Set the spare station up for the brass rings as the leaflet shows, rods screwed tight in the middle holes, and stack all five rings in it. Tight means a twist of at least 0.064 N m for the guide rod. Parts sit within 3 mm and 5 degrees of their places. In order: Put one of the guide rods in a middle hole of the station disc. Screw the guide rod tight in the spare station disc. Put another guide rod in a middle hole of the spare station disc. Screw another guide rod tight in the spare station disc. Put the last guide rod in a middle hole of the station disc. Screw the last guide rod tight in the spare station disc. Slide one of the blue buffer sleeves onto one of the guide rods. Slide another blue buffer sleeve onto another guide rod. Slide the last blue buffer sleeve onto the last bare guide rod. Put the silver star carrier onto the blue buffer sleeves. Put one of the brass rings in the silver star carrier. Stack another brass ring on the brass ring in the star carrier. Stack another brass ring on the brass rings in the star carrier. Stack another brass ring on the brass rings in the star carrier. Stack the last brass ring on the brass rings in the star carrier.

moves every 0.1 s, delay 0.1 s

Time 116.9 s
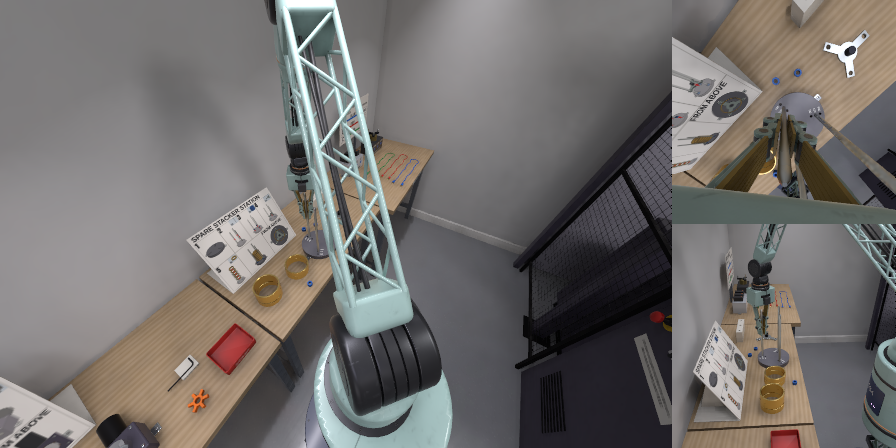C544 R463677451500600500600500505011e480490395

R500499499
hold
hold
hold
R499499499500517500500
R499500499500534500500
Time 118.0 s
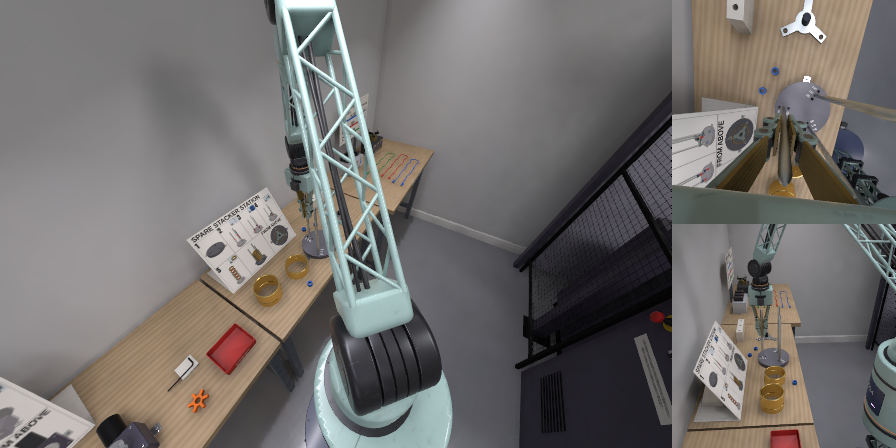C544 R463677451501600500585500447011e480490394

R500501500501543501500
R500501500500543501500
R500501500500543501500
R500501500500543500500
R500501500500543500500
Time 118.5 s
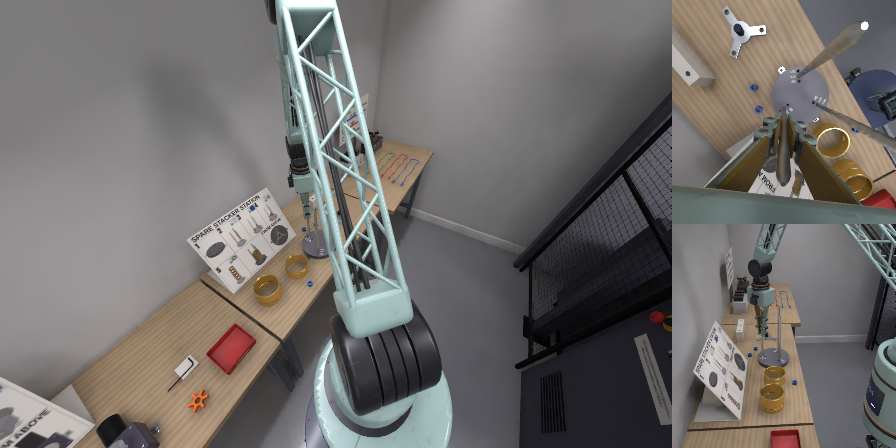C544 R463677451500600500516500401011e480490394

R500501500500542500500
R500501500500542500500
R500501500500542500500
R501501500500542500500
R501501500500543501500
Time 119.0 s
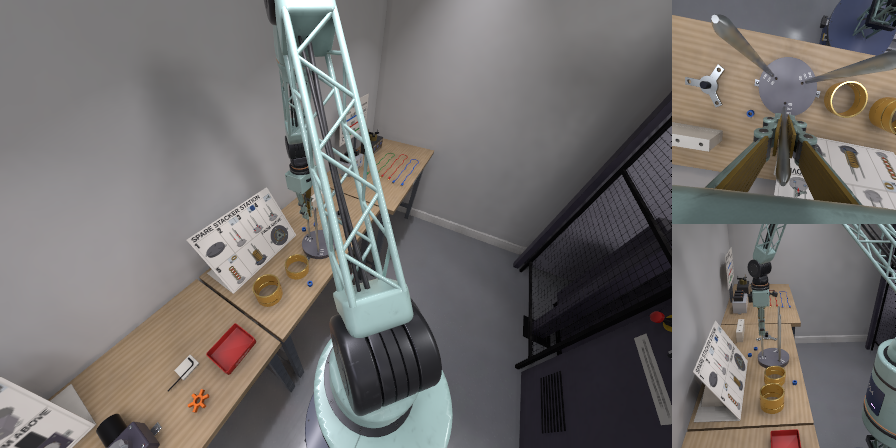C544 R463677451501600500450501414011e480490394

R501501500500543500500
R501501499500542500500
R500501499500542500500
R501501499500543500500
R501501499500543500500
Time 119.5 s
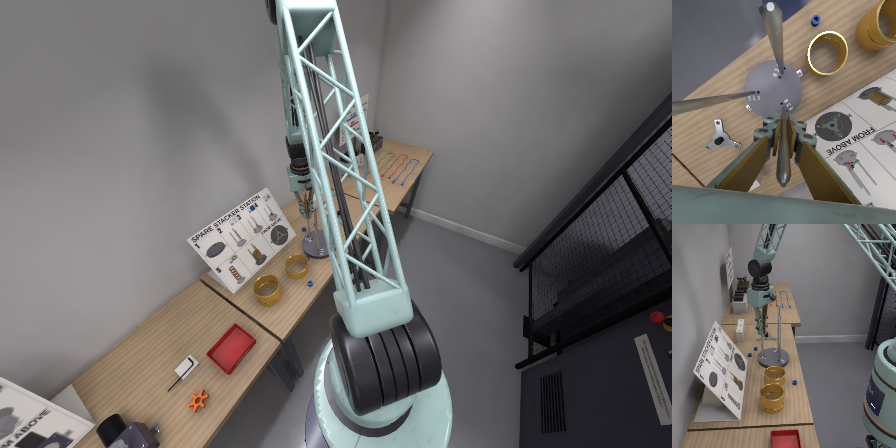C544 R463677451500600500404500472011e480490394

R501501499500542500500
R501501499500542500500
R501501499500543500500
R501501499500543500500
R500501499500543500500
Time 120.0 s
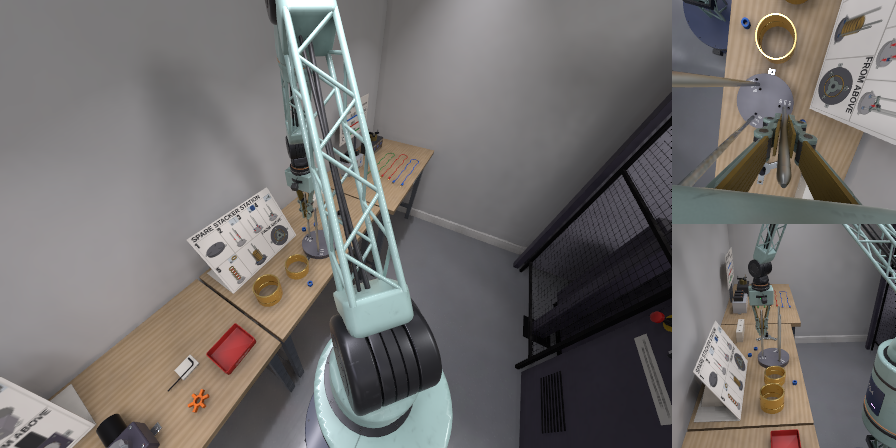C544 R464677451500600501416500554011e480490394

R500501498500542500500
R500501498500542500500
R500501498500542501500
R500501498500543501500
R500501498500543501500
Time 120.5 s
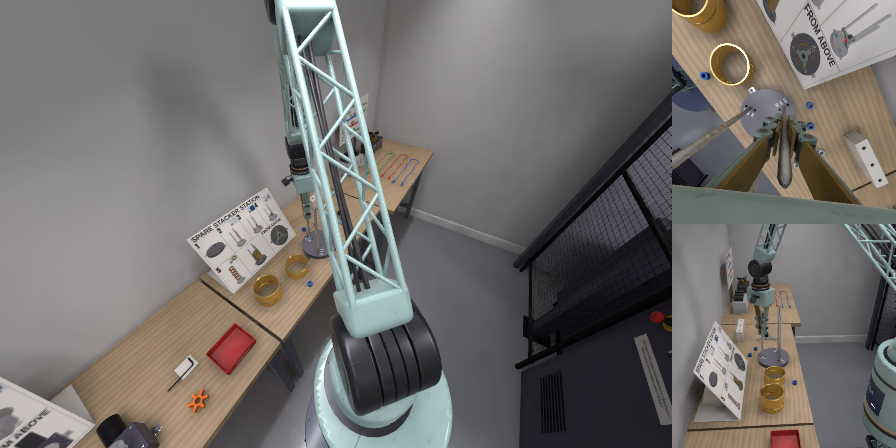C544 R463677451501600501477499597011e480490394

R500501499499542500500
R500501499499542500500
R500501499500542500500
R499501498500542500500
R499501498500542500500
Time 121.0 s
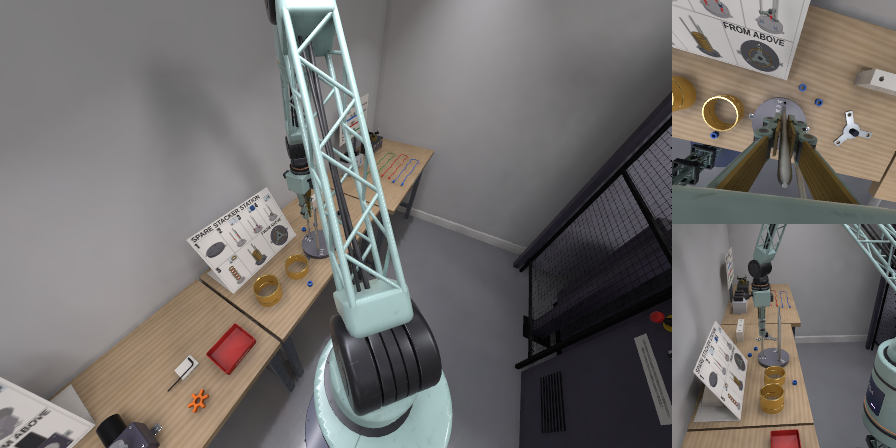C544 R463677451500600501551499586011e480490394

R499501499500536500500
R500501499500521501500
hold
hold
R500499500500500500500
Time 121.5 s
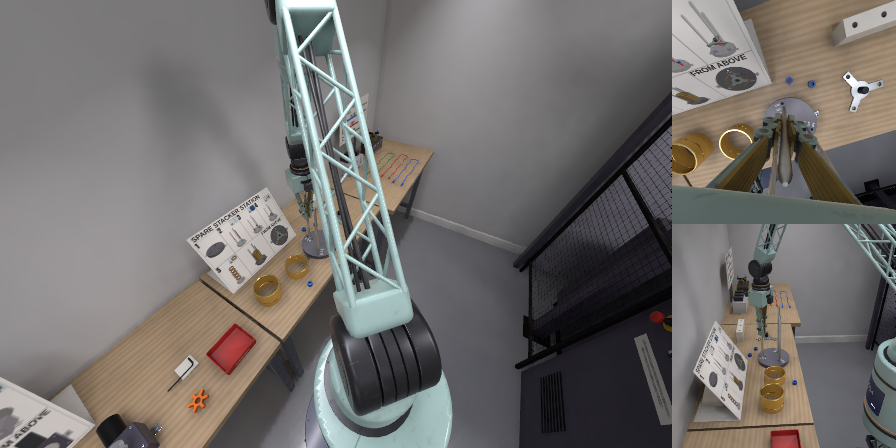C544 R463677451500600501586500552011e480490394

hold
hold
hold
R500499500500500500515
R500500500500500500508
hold
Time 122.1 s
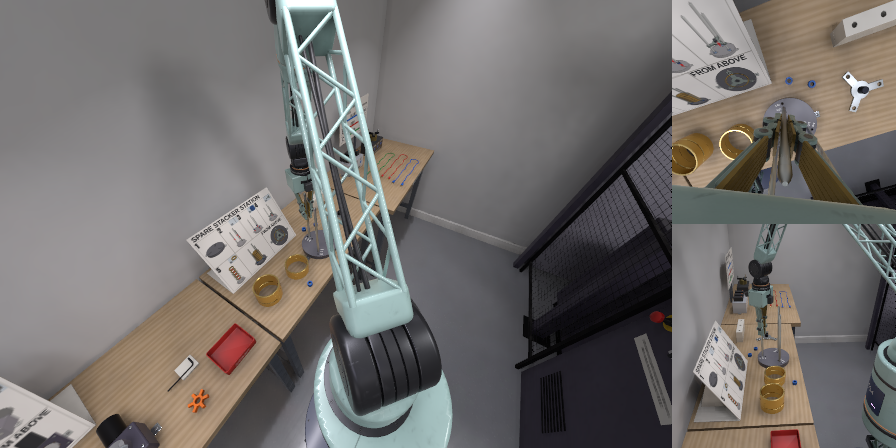C544 R463677451500600501586500551015e480490394

hold
hold
hold
hold
R500500500499489500500
R500501499499474499500
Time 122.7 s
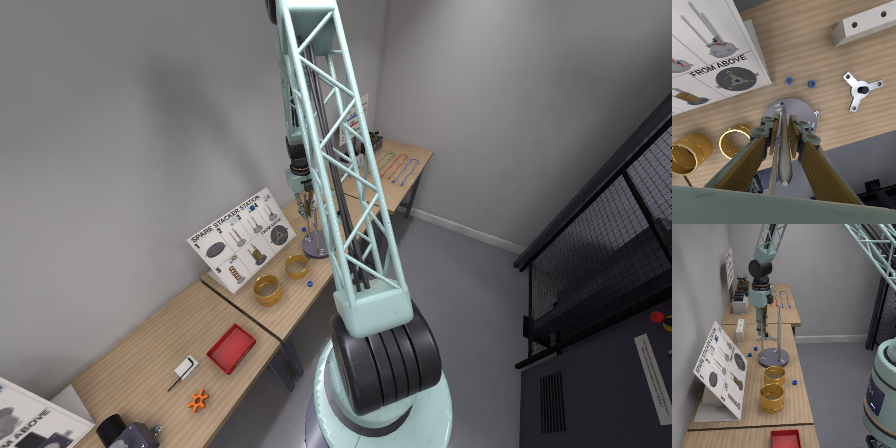C544 R463677451500600501585500552019e480490394

R500501499500464499500
R499501499500461500500
R500500500500459500500
R500500501500458500500
R500500500500457500500
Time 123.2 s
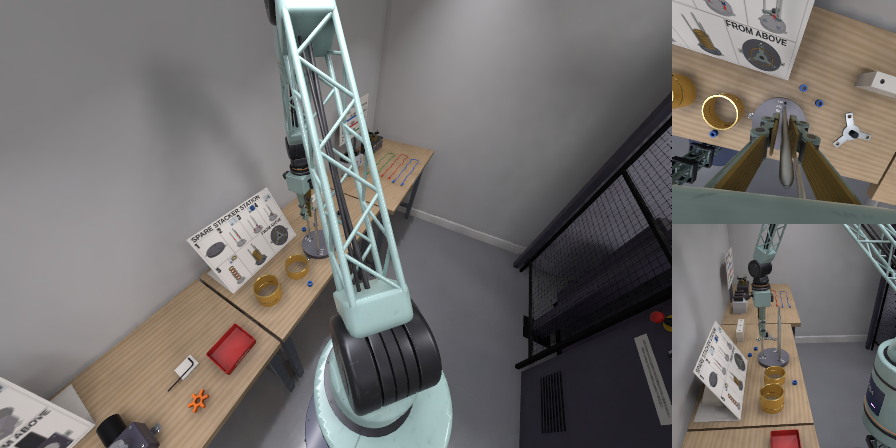C544 R463678451500600500542499591019e480491394

R501500500500458500500
R501500501500458500500
R500500501499457500500
R500500501499457500500
R500501500500458500500
